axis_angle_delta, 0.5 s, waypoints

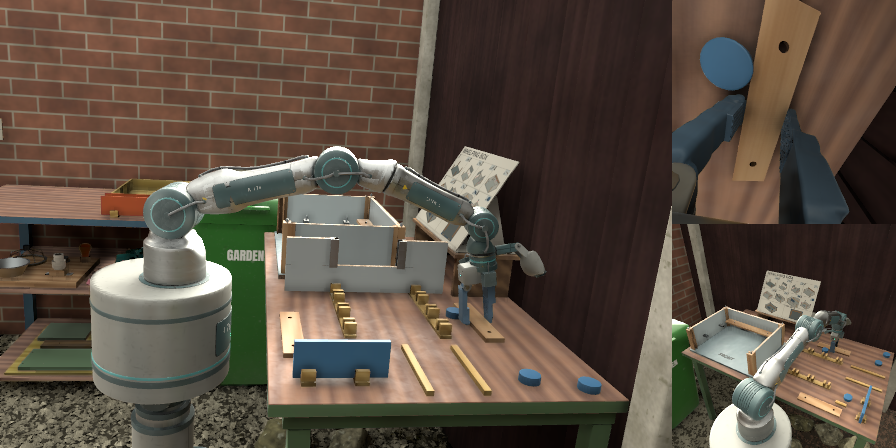R 828 30 778, 18 3 -98, 97 18 19, 47. Base. Camera 459 -1329 1312, -2 97 -23, 100 4 7

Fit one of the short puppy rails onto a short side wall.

position: -2.5 4.0 16.7; rotation: 0.45 -0.69 0.58 8.9; gripper: 4.3
base: 0.0 0.0 0.0
